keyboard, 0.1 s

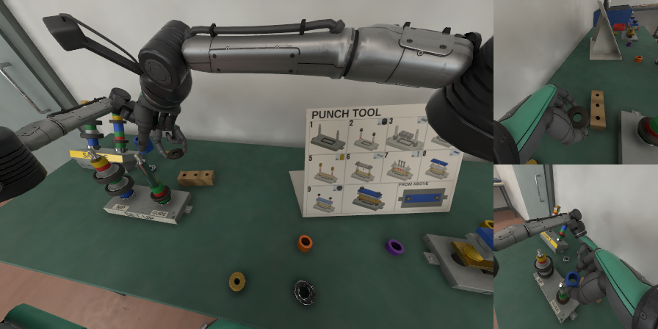R -234 196 304, -47 87 -18, -34 1 94, 15, tips 16 26 124, 16 66 125, 6 45 62, -10 43 56, -22 42 51. L -262 346 456, 22 86 -45, -90 0 -45, 32, tips 15 -14 124, 15 -76 125, 6 -45 63, -10 -42 56, -22 -42 51. Base. Head 13 33. Camera 446, -3 67 74, 100 4 0

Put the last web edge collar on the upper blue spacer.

R> a7 f3 s1 x14 L> x15
